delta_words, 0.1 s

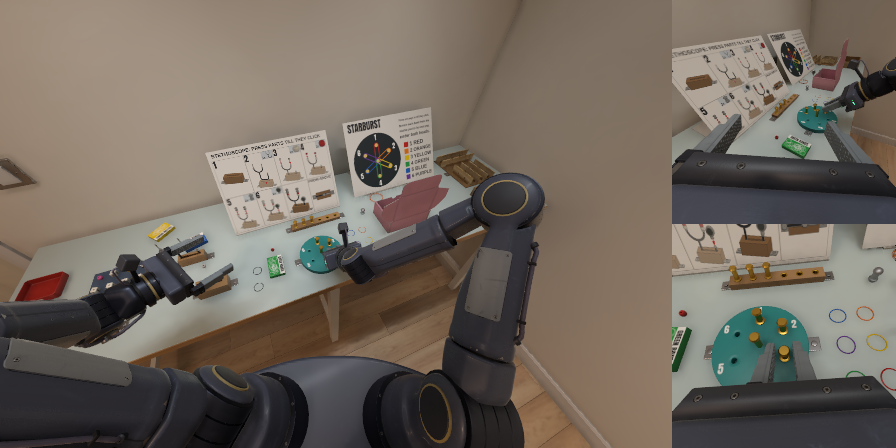R -6 629 441, -28 68 68, 93 0 38, 22. L -302 468 315, 59 24 78, 77 12 -62, 110. Base. Camera 672, 0 75 66, 100 0 0

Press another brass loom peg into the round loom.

R left 1 up 16 tipaway 0 open 7 L right 0 tipaway 0 B500500500
